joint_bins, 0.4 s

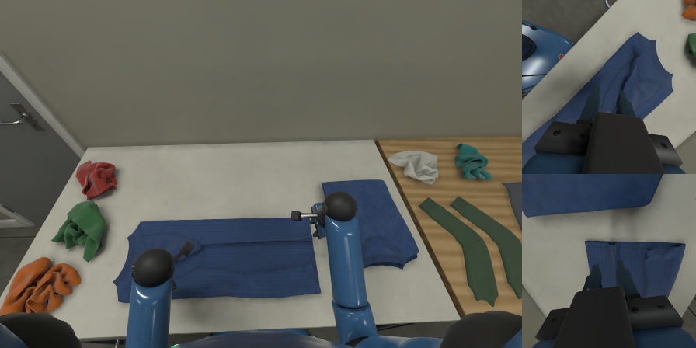R joints -5 -4 126 1 -110 86, 429 -179 956, 21 3 -98, -96 -16 -21, 32. L joints 0 -28 145 -18 -112 123, 260 278 959, 7 28 -96, 75 61 24, 32. Torso joints 735. Base. Head 0 52. Camera 105 2 1654, 62 0 -79, 0 -100 0

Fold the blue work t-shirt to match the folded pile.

128 128 128 128 128 128 86 128 128 128 128 128 128 88 128 119 61 166 128 128
